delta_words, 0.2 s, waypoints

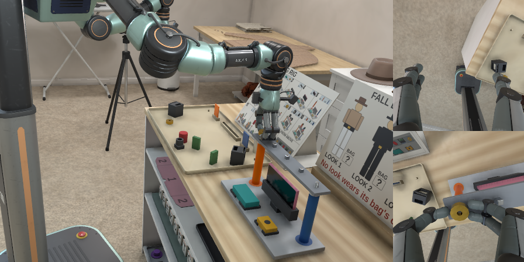R 228 474 1049, 0 100 -1, 15 -1 -99, 30, tips 0 -24 129, 12 23 131, -12 23 130. L -123 426 1743, 0 100 0, 61 0 -80, 126, tips 0 75 145, 12 -74 147, -12 -74 147. Base. Camera 643, 3 41 91, 100 -8 0

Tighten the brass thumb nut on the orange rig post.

R right 0 ccw 30 open 1t500500501i500500500m500499500 L right 0 B500500500
